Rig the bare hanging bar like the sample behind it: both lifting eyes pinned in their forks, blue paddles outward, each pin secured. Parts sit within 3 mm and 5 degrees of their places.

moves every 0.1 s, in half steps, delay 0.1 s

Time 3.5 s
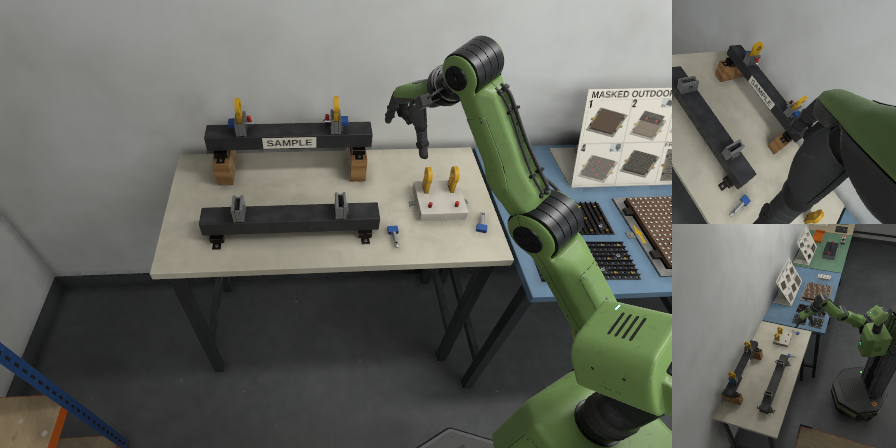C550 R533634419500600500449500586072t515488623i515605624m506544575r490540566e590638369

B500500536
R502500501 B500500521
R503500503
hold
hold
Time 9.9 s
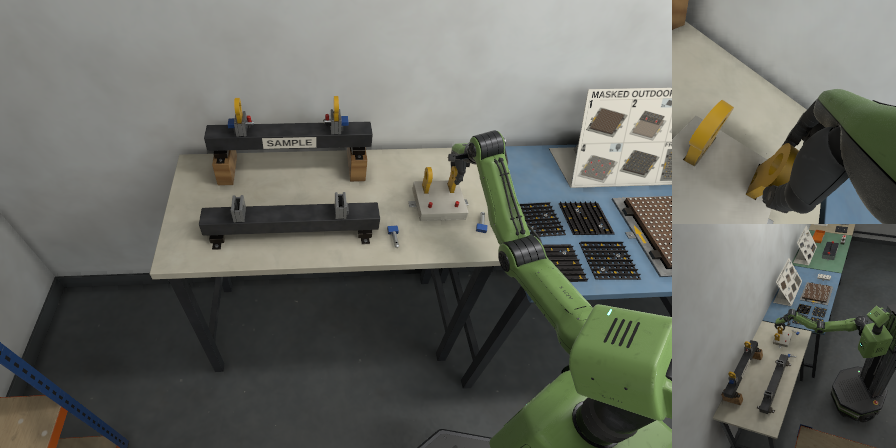C550 R593727492502600500494500600026t515518624i514575625m506544570r490540562e618717410

Rm500500497r500501497
hold
Rm500500497r500501497
R499496498
R499494498m500500497r500501498
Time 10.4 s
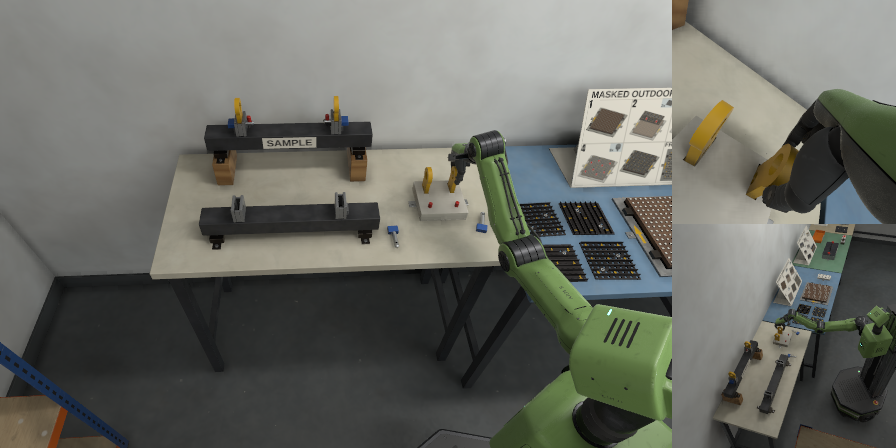C550 R593727492502600500494500600026t515518624i514574625m506544566r490541558e618717410

hold
hold
hold
hold
R499490498t501531491m500501500r500501499e500494500
R499480498e500484500
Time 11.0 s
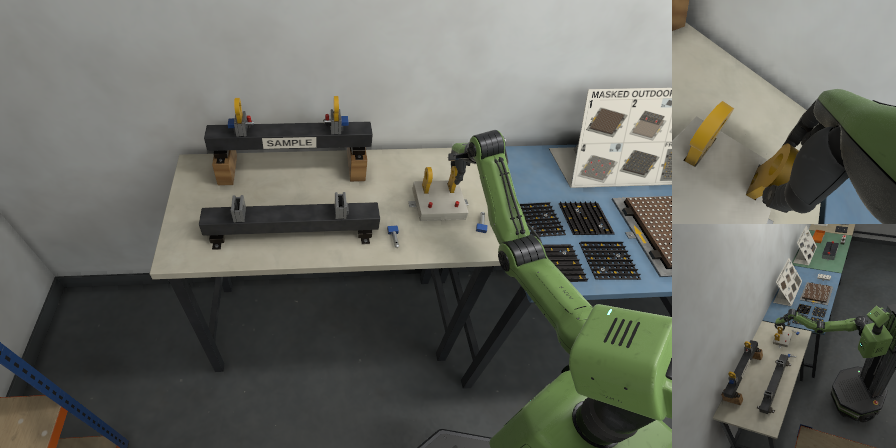C550 R593726492502600500494500600026t515518624i514575625m506544563r490542556e618717410

R500470500e500474500
R500464500e500466500
R501456498e500460500
R501450498e500456500
R499446498e501452502
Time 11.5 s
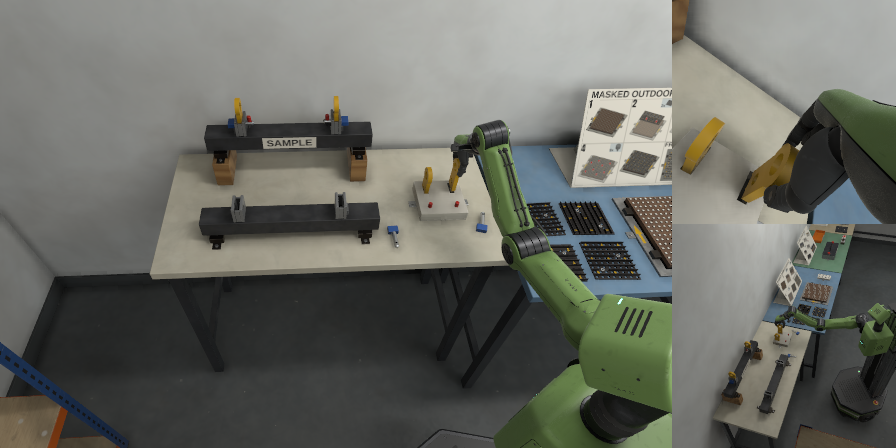C550 R593717492502600500494500600027t514518624i514575625m506545563r490543555e618709410

R500448500e500452500
R500452500e500454500
R499452498e500454500
R499452498e500456500
R499452498e500456500
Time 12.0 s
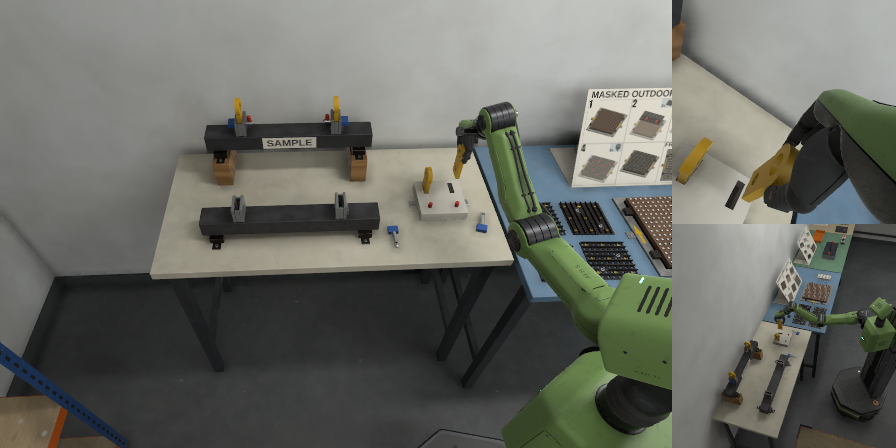C550 R593704492501600500494500600027t514518624i514575625m506545563r490543555e618697410

R500454500e500456500
R500452500e500456500
R499456498e500458500
R499454498e500458500
R499452498t501530492i505469491e500456500
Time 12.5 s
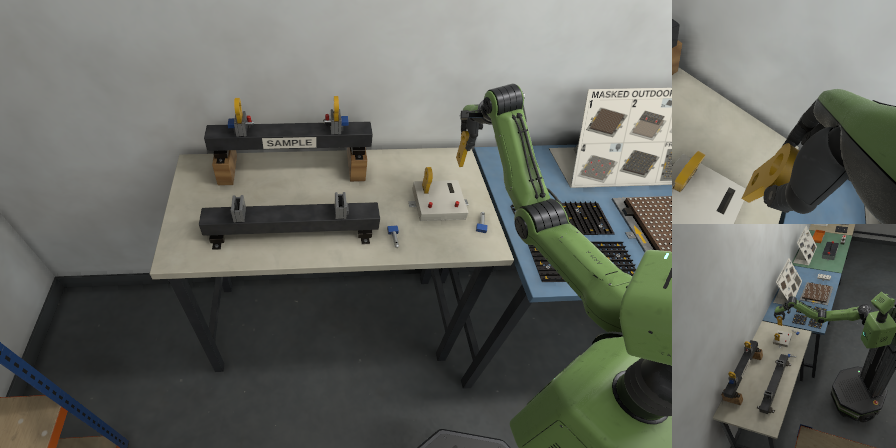C550 R593693492501600500494500600027t514518624i514575625m506545563r490543555e618685410

R500450500e500454500
R500454500e500456500
R499454498e500456500
R499452498e500456500
R499452498e500454500
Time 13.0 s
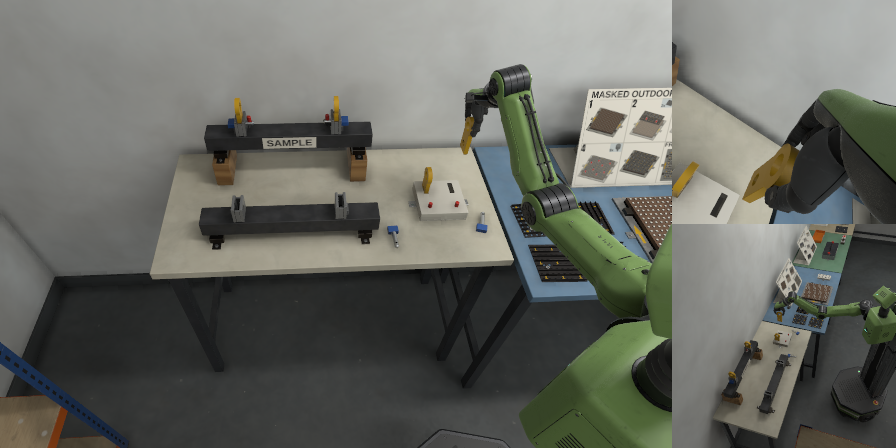C550 R593681492501600500494500600027t513518624i514575625m506545563r490543555e618673410

R499450498e500454500
R500452500e500454500
R500450500e500454500
R499452498e500454500
R499450498e500454500
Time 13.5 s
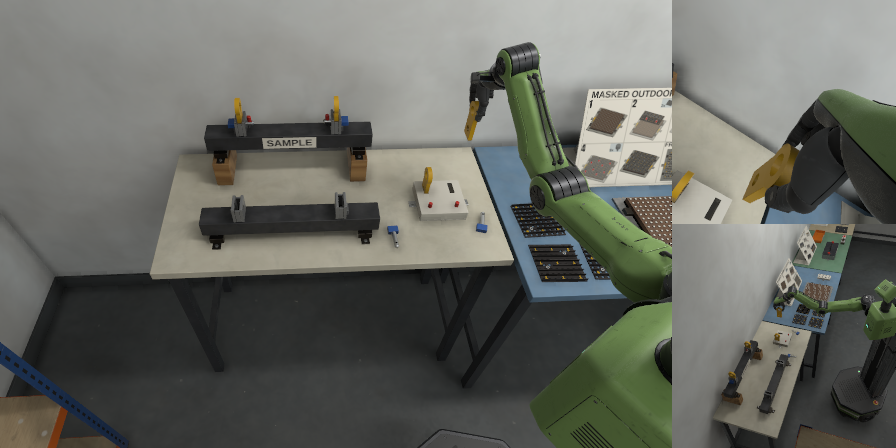C550 R593668492501600500494500600027t513518624i514575625m506545563r490543555e618660410

R499452498e500454500
R499452498e500454500
R501452498e500456500
R502456499e500458500
R500464500e502462499
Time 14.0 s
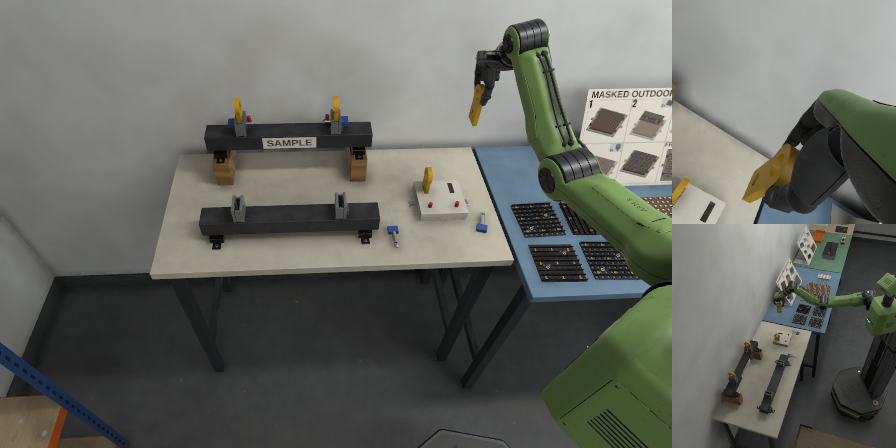C550 R593656492501600500494500600027t513518624i514575625m506545563r490543555e618648410

R499472498e501470498
R499480498e501482498
hold
hold
hold
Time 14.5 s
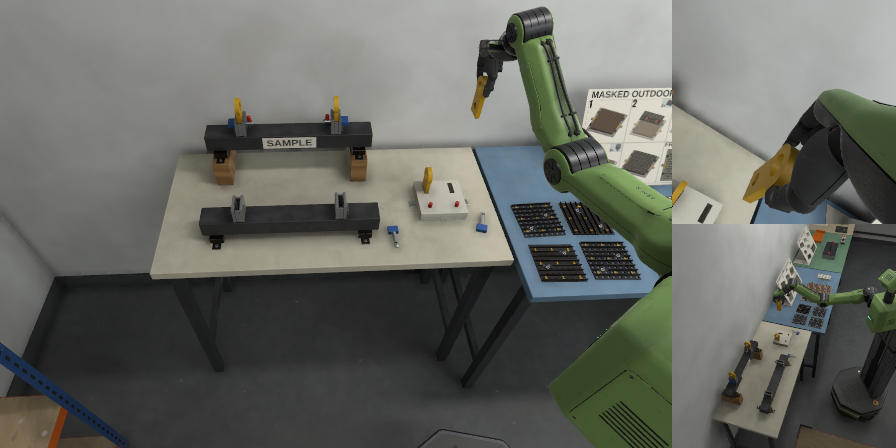C550 R593651492502600500494500600027t513518624i514575625m506545563r490543555e618642410

R499490498e500492500
R501478498e500482500
R499466498e500470500
R499454498e500458500
R499444498e501450502
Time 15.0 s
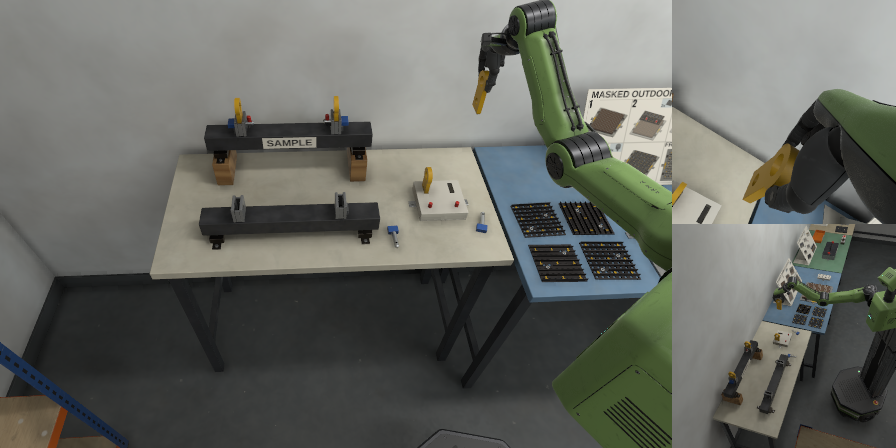C550 R593647492502600500494500600027t513518624i514575625m506545563r490543555e618639410

R499444498e501450502
R499448498e500452500
R500450500t503530492e500454500
R500452500e500456500
R501454498e500456500
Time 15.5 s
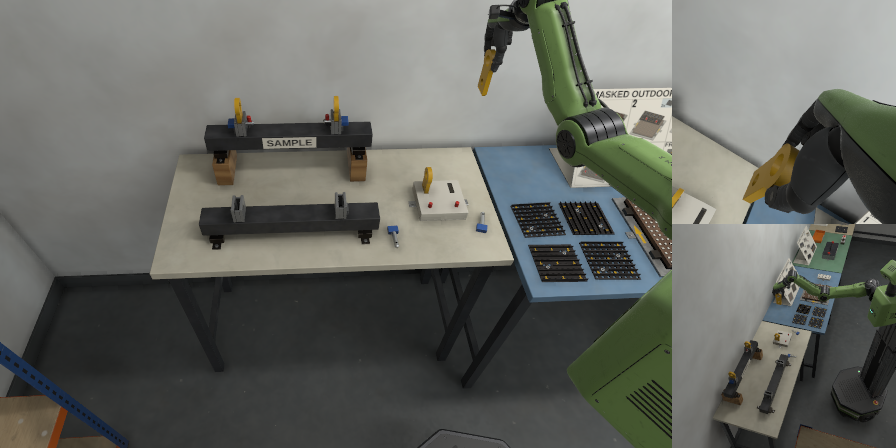C550 R593633492501600500494500600027t513518624i514575625m506545563r490543555e618625410

R501452498e500456500
R499454498e500456500
R499452498e500456500
R499454498e500456500
R499460498e502460499
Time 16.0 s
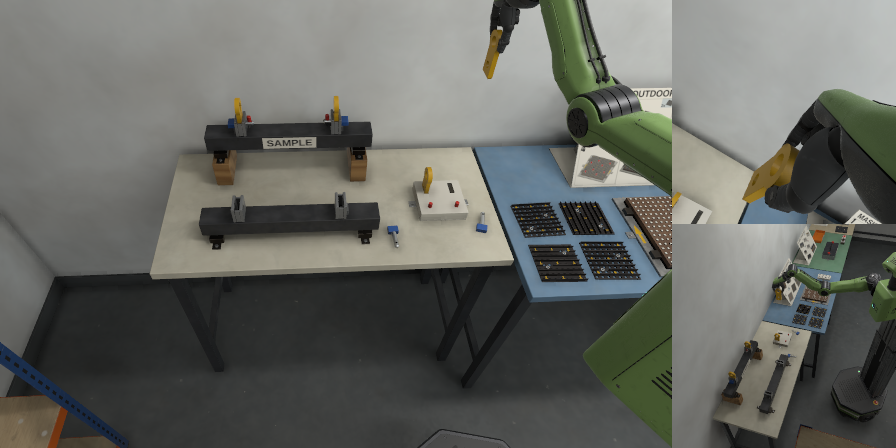C550 R593621492501600500494500600027t513518624i514575625m506545563r490543555e618614410

R499474498e501472498
hold
hold
hold
hold
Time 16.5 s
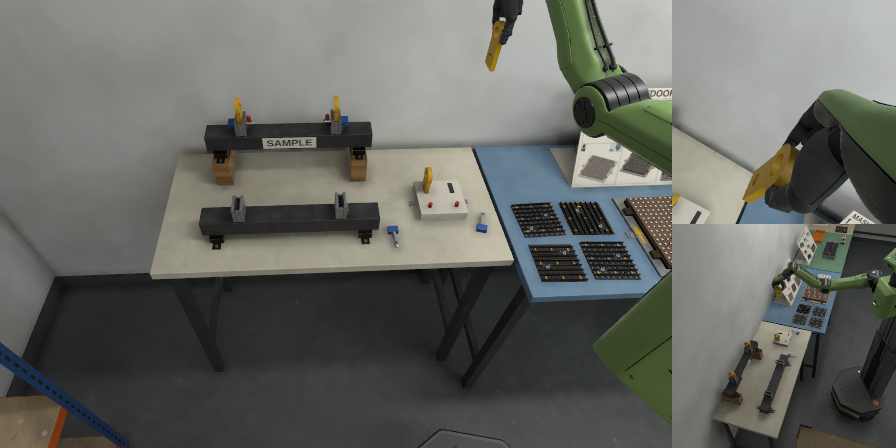C550 R593617492502600500494500600027t513518624i514575625m506545563r490543555e618608410

hold
R514514490500508500500
R530536481498516501500
R545560468498522499500
R555572459498528499500
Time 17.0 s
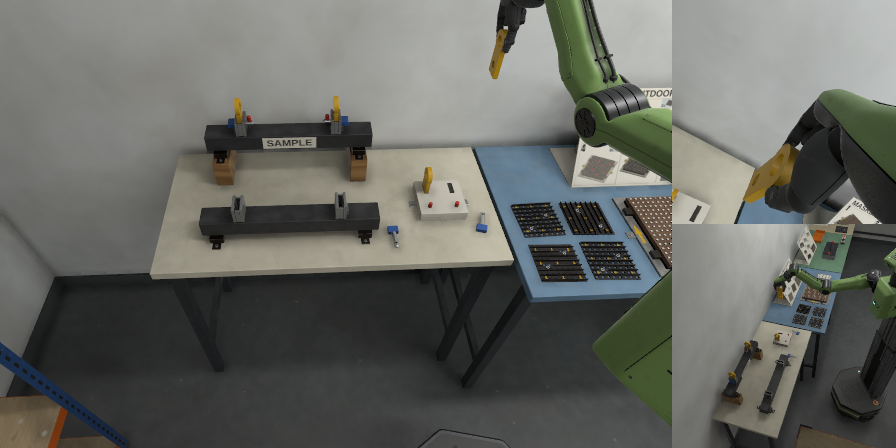C550 R597623489501600499502501600027t513518624i514575625m506545563r490543555e620612409

R557580452498530499500t504530492
R558578450498530499500
R556576448499530498500
R558576448499530498500
R558574448499530498500
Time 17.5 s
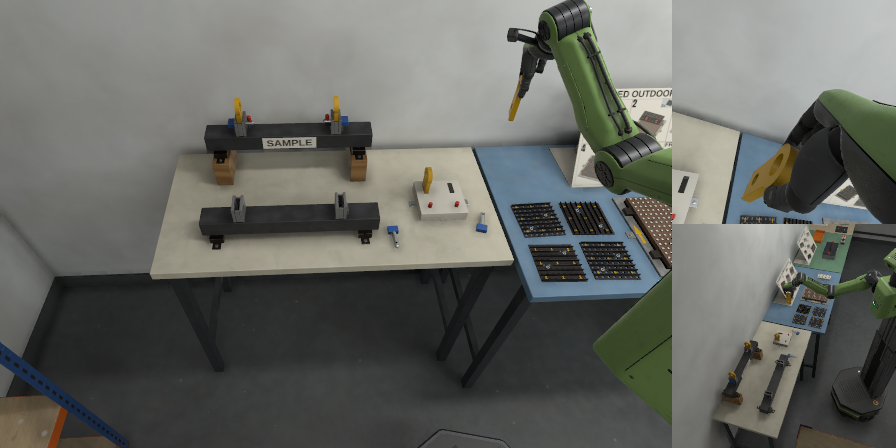C550 R612644476502600498529501596027t514518624i514575625m506545563r490543555e635632400

R557574446499530498500
R559574444501530498500
R557572444501528498500
R557572444501528498500
R556574442501528498500
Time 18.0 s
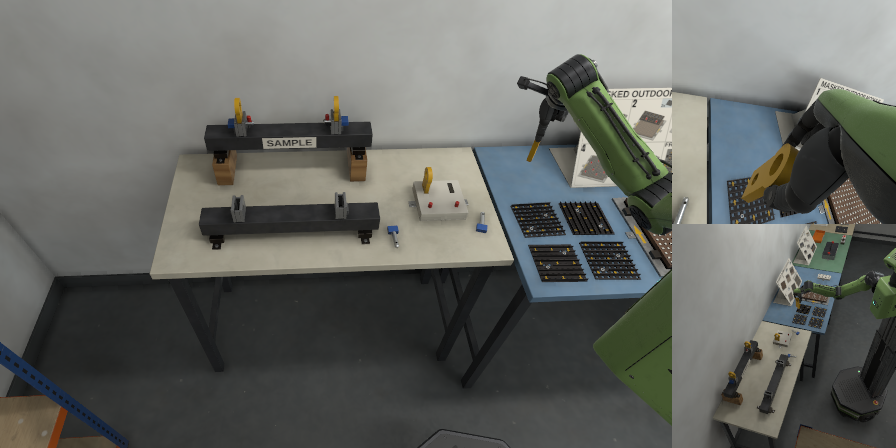C550 R627665462503600499553499585027t514518624i514575625m506545563r490543555e652644387

R557574444502528499500
R553570445502528499500
R545556454502522499500
R536542465502516499500
R519520480500510500500
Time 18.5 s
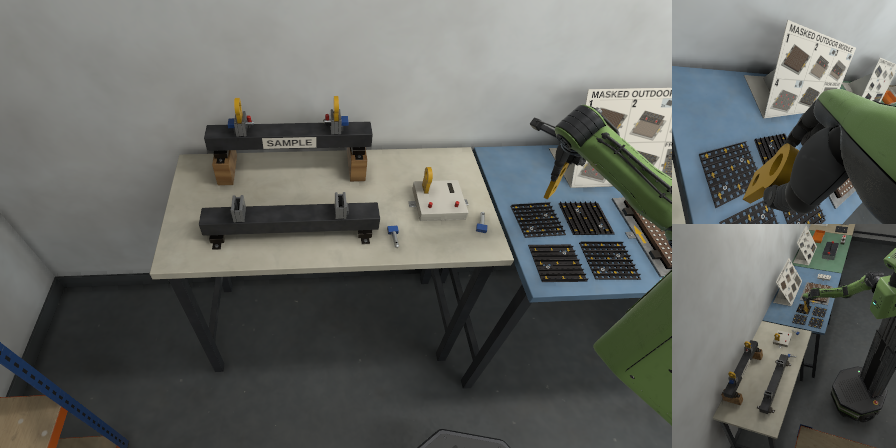C550 R641683449503600501572497570027t514518624i514575625m506545563r490543555e666649374

hold
R498498501
hold
B500500501
B504500506
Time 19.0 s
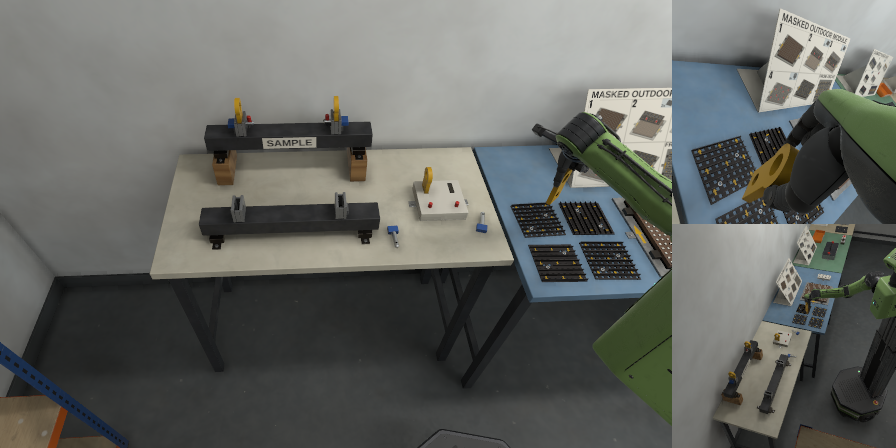C550 R643685447504600500574497567027t514518624i514575625m506545563r490543555e668649372

B510500515
B517500526
Rt501530492 B523501537
R493498504 B530501547
B536502555
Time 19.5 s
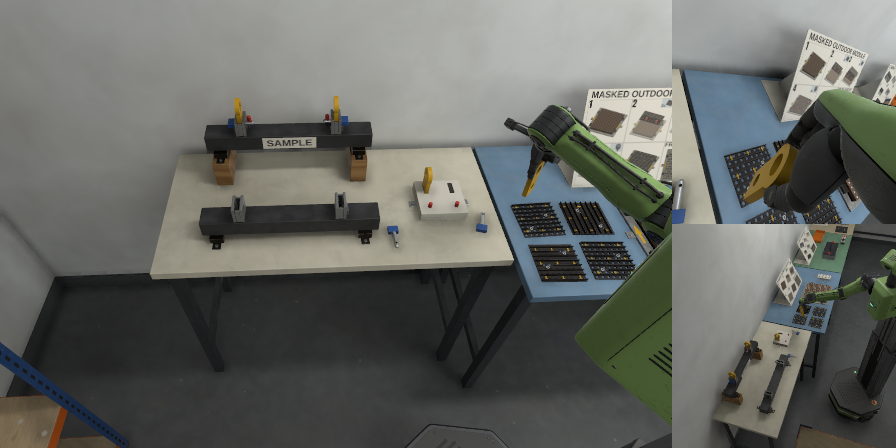C550 R624685456503600501567497574027t514518624i514575625m506545563r490543555e658649381

R496498499 B541502562
R496498499500498500500 B544503569
B548503574
B551504578
B552504579
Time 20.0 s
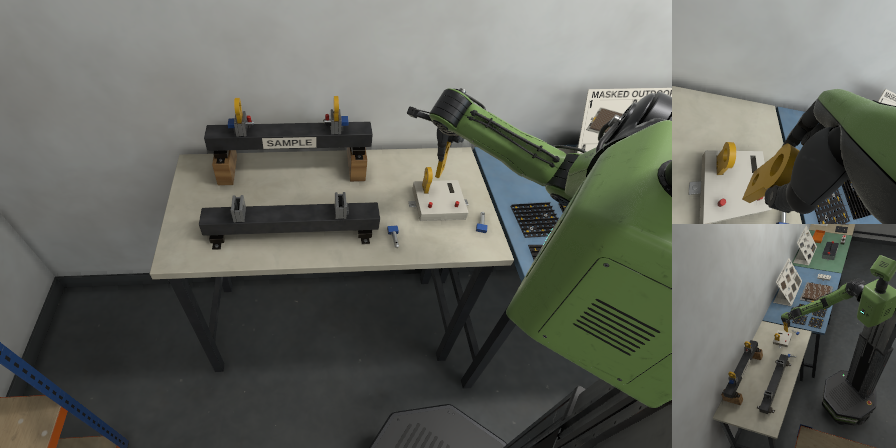C550 R567685472503600501547497588027t513518624i514575625m506545563r490543555e621649406

B553504581
B552504579
R499496496 B551504577
B548504574
B545503568
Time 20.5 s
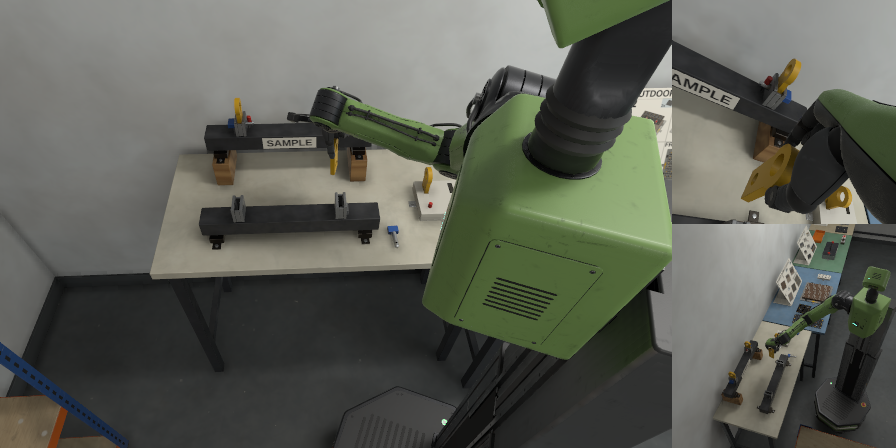C550 R495685471503600502518497598027t513518624i514575625m506545563r490543555e566649424

B541503561
B536502554
B530502546
R506496498 B524501535
Rt503530492 B517501526
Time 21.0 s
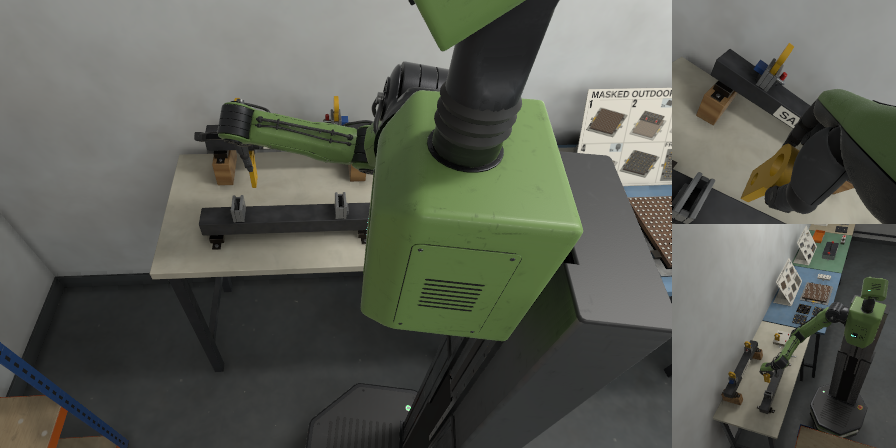C550 R447685457502600503497497600027t513518624i514575625m506545563r490543555e524649427

B510501515
R506496500
hold
hold
hold
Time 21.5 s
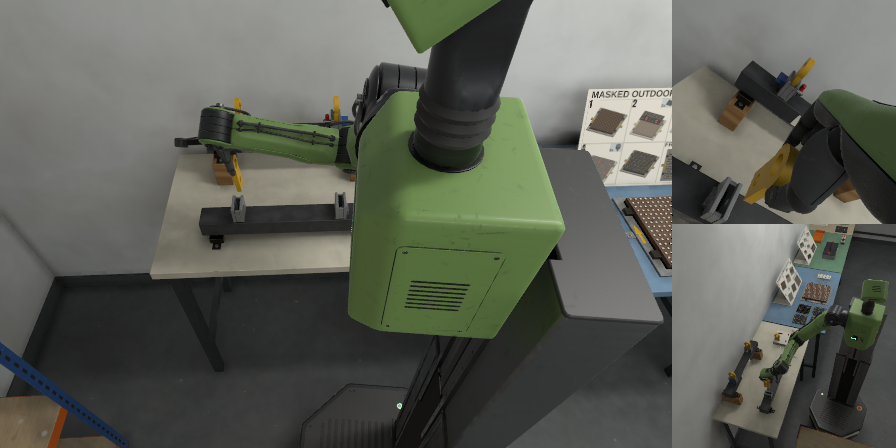C550 R440685455502600503494497600027t513518624i514575625m506545563r490543555e515649426

R498498499500500500500
hold
hold
hold
R492496494498502501500 B500500500
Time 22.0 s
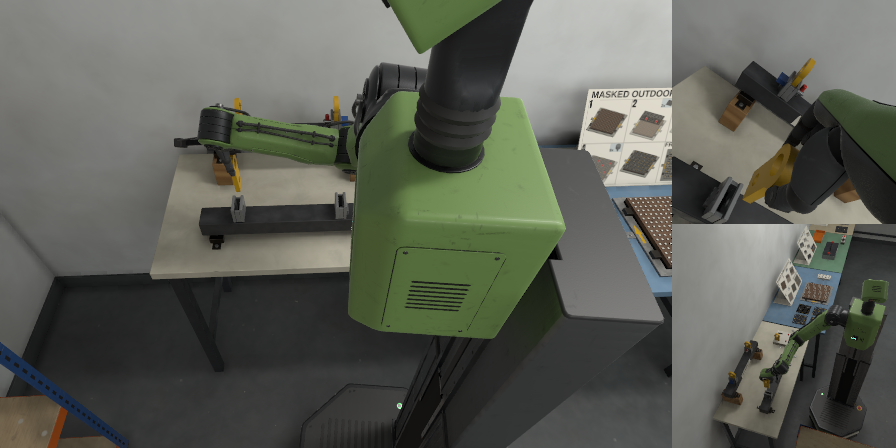C550 R440685454502600503494497600027t513518624i514575625m506545563r490543555e514649426

R484496488494502502500
R485496490
hold
hold
hold
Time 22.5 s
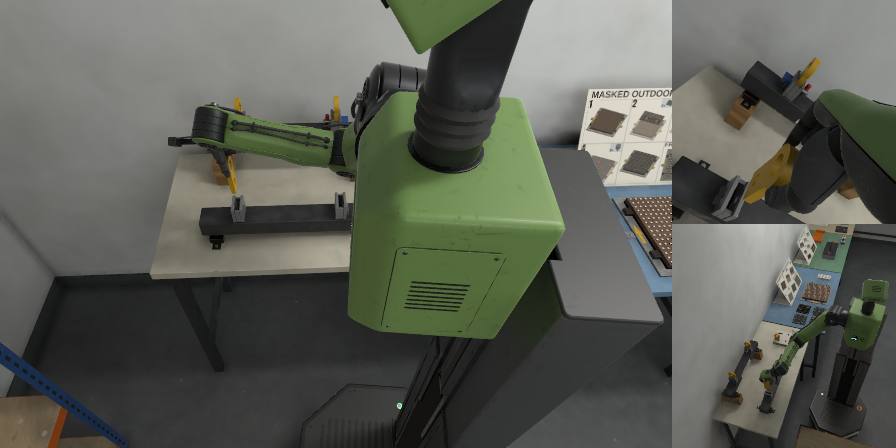C550 R437684453502600501495499600027t513518624i514575625m506545563r490543555e512650425

hold
hold
R499500498
Rt504530492i505470491
hold
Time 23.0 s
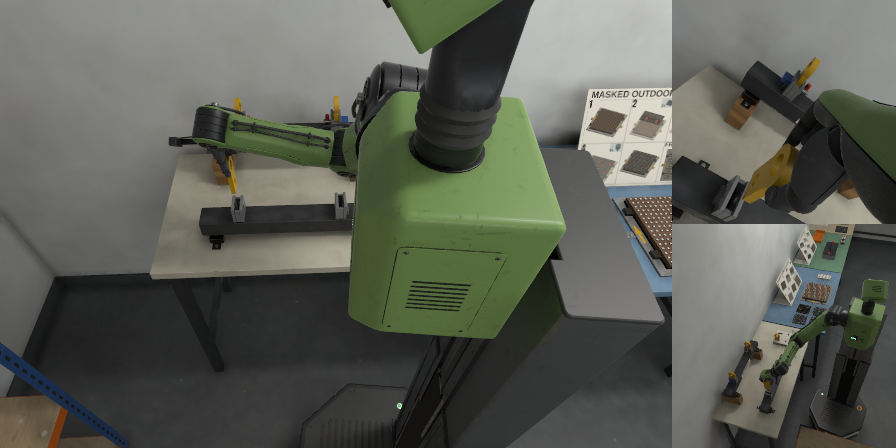C550 R437685453502600501495499600027t513518624i514575625m506545563r490543555e512650425

hold
R500502500
R500516500e500518500
R501532498e500534500
R501542498e500544500
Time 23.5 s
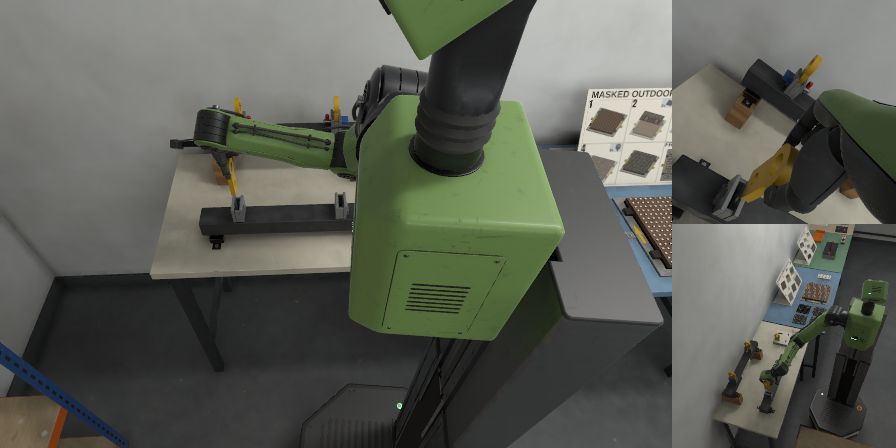C550 R438688453501600501495499600027t514518624i514575625m506545563r490543555e512651425

R500540500e500542500
R500530500e498536501
R499512498e498522501
hold
hold
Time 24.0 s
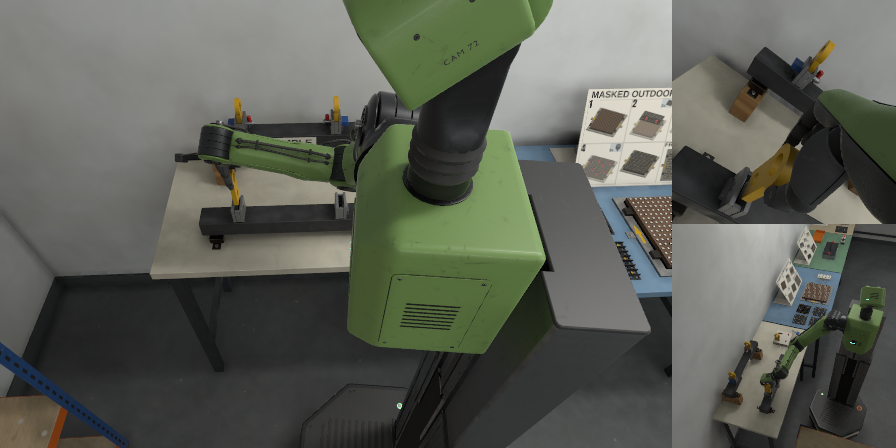C550 R437695453501600501495499600027t514518624i514575625m506545563r490543555e512661425

hold
hold
R500500500
R500508500e500510500
R499522498e500526500
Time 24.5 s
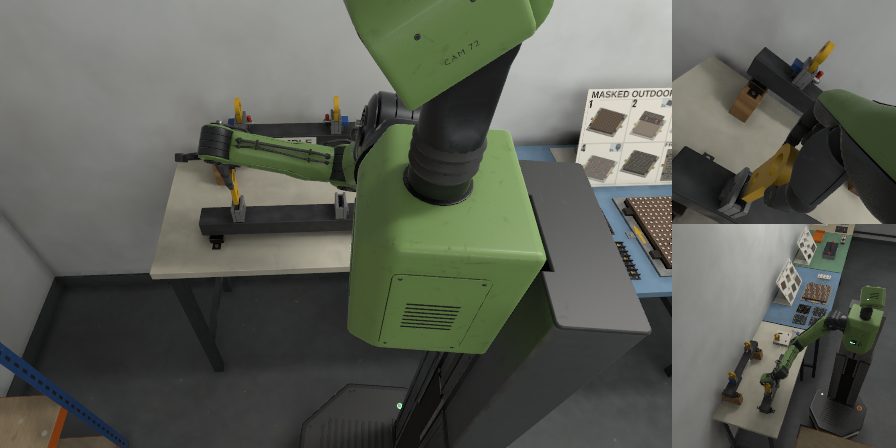C550 R437696453501600501495499600027t514518624i514575625m506545563r490543555e512660425

R499538498e500540500
R499548498e502546499
R499550498e502546499
R499542498e500544500
R501530498e499540502
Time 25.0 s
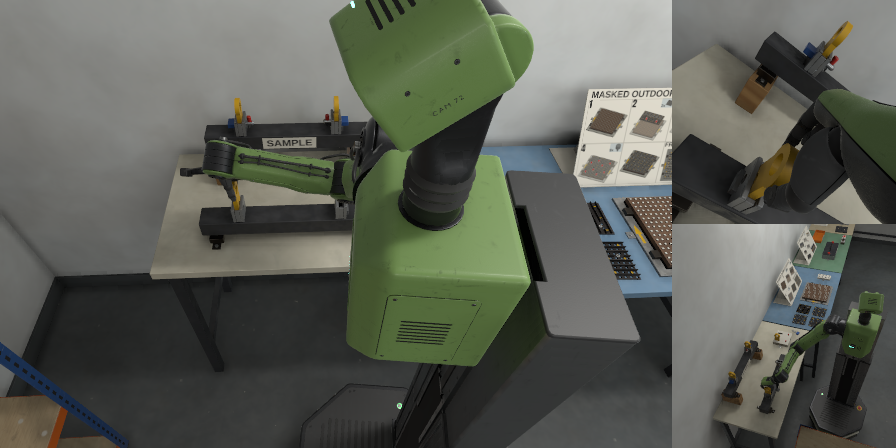C550 R437707453501600500495500600027t514518624i514575625m506545563r490543555e512670425

Re499522502
R500500500
hold
hold
hold
Rt501516497i502484497
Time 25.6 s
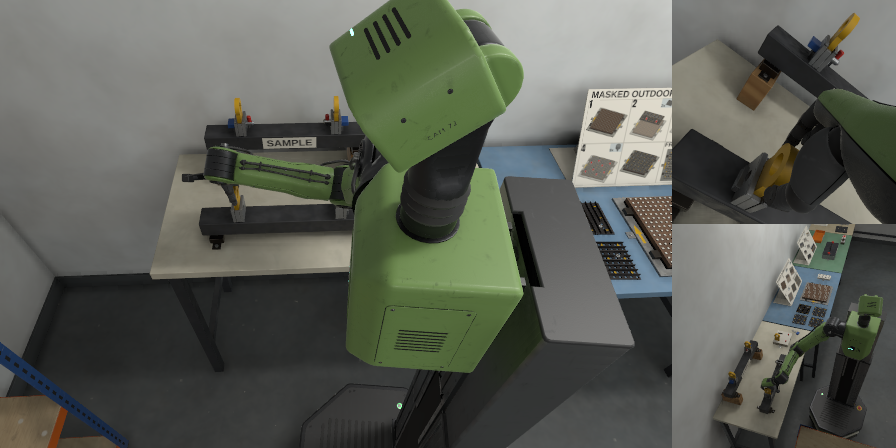C550 R437710453501600501495499600026t514518624i514575625m506545563r490543555e512675425

Rt500499500i500499500
Rt500498500i500501500
Rt500498500i500502500
Rt500497500i500503500
Rt500493500i500507500m500499503r500499503
Rt501493500i501508500m500500506r500499505
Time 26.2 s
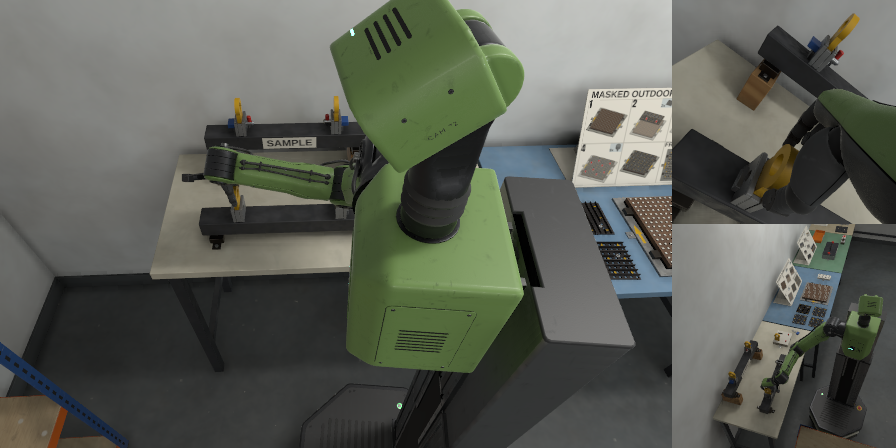C550 R437710453501600501495499600033t514514624i514579625m506545563r490543555e512675425

Rt501496500i501505500m500500506r500499505
Rm500500506r500499505
Rm500499505r500499505
Rm500499504r500499504
Rr500499503
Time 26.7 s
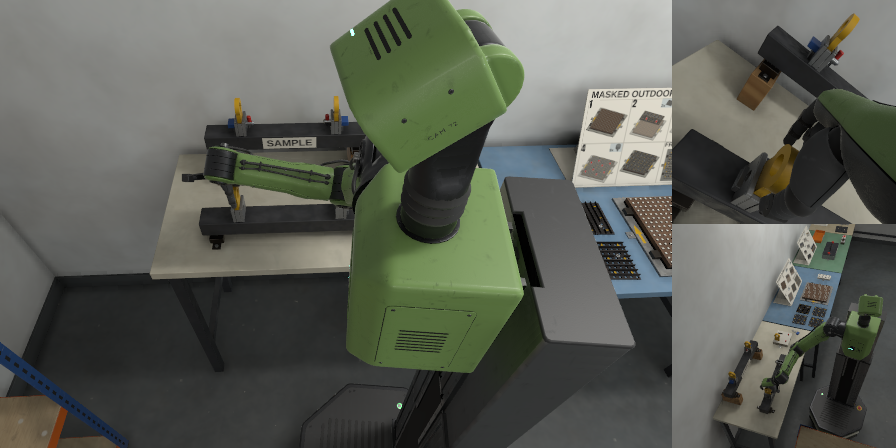C550 R437710453501600501495499600041t515509624i515585625m506544572r490541564e512675425

hold
Rm500500501
hold
R500496500
R500482500e500484500
R500464500e500464500
R500452500e500454500
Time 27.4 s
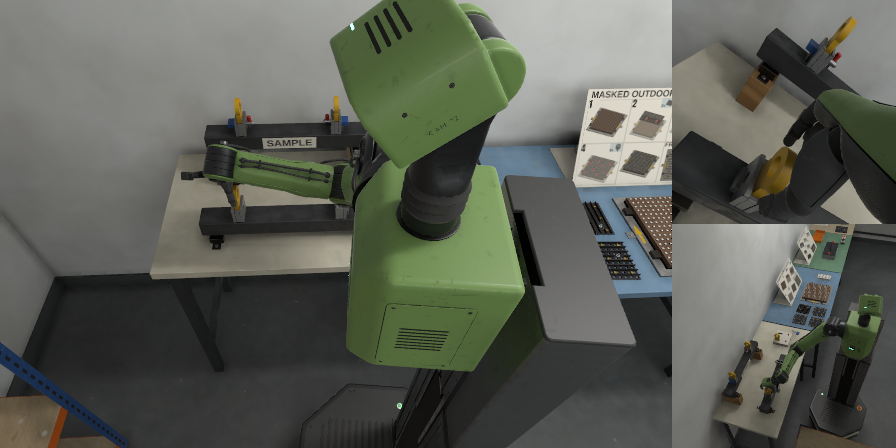C550 R437707453501600501495499600040t515509624i515585625m506543574r490540566e512674425

R502450499e501454502
R502454499e502456499
R500466500e502464499
hold
hold
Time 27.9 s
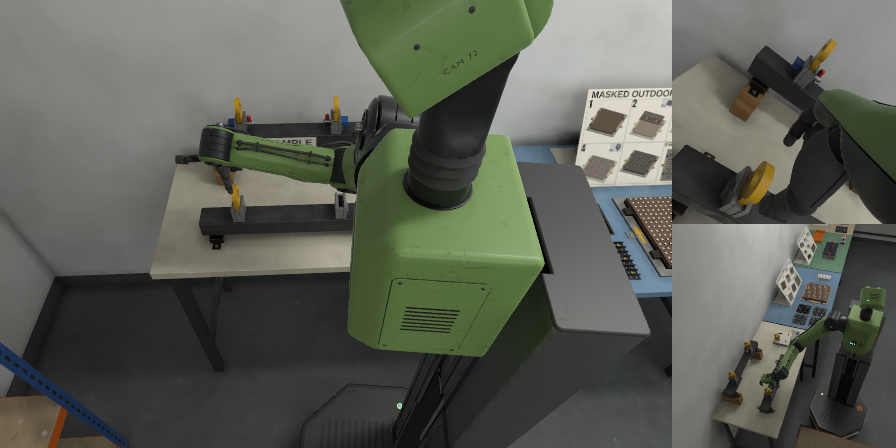C550 R437696453501600501495499600040t515509624i515585625m506543574r490540566e512662425

R500500500
hold
hold
hold
B496500493
B488500480
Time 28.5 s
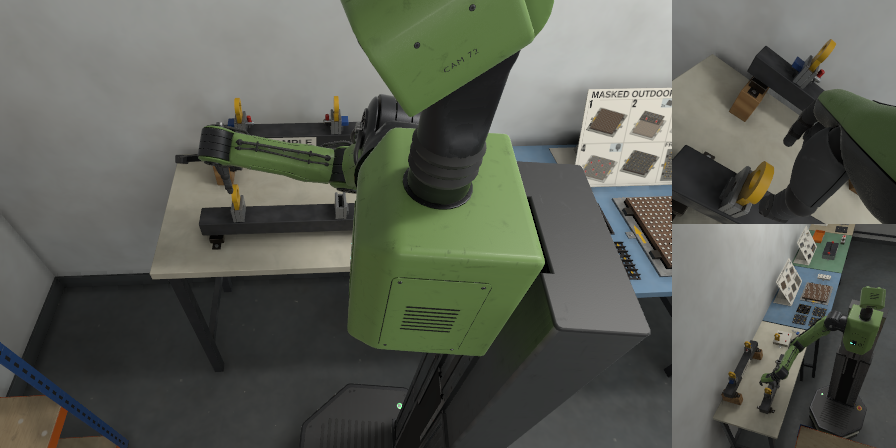C550 R438696453502600501495499600040t515509624i515585625m506543574r490540566e512662425

R504498501501502502500 B479501465
B470501452
B463502441
R506498498 B459502434
B456503428
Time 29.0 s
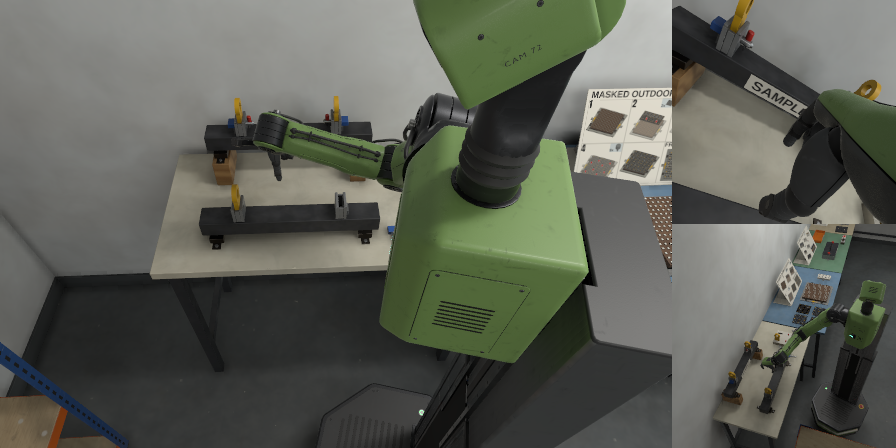C550 R474696467501600501513499599040t515509624i515585625m506543574r490540566e538661427

B456503428
B457503429
B461502436
B466502445
B473501456
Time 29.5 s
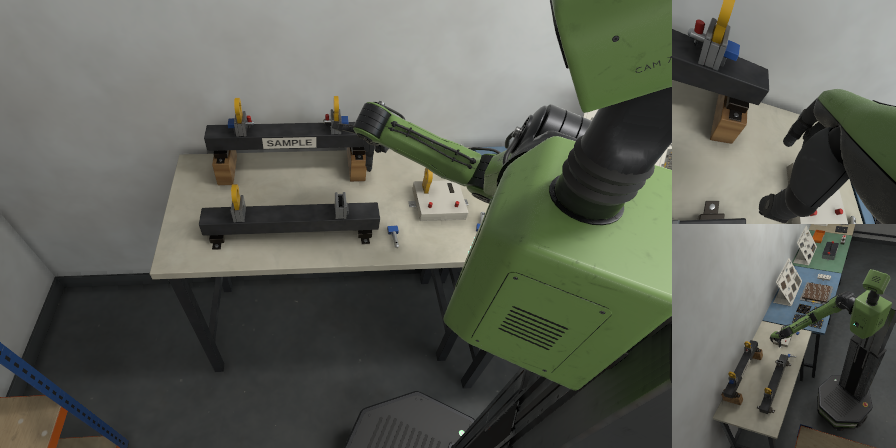C550 R534696474501600501537499593040t515509624i515585625m506543574r490540566e586661419

B481501470
R494500502 B491500485
R494500502
R492502502
hold
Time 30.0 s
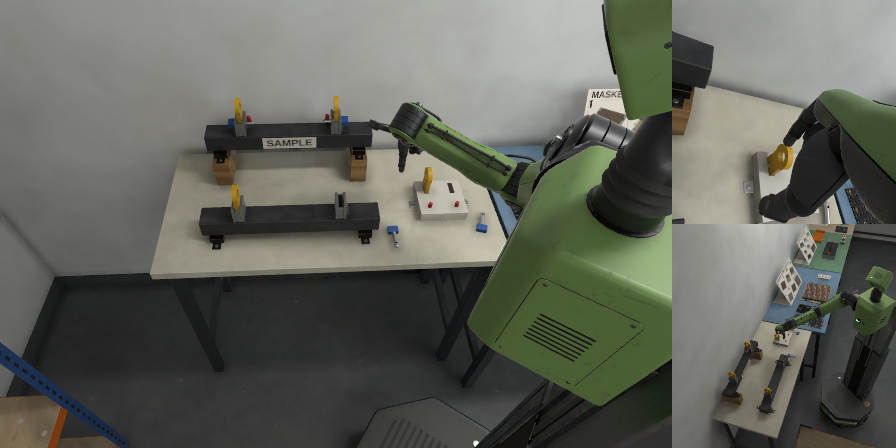C550 R551696474501600501544499590040t515509624i515585625m506543574r490540566e603662414

hold
hold
hold
hold
hold
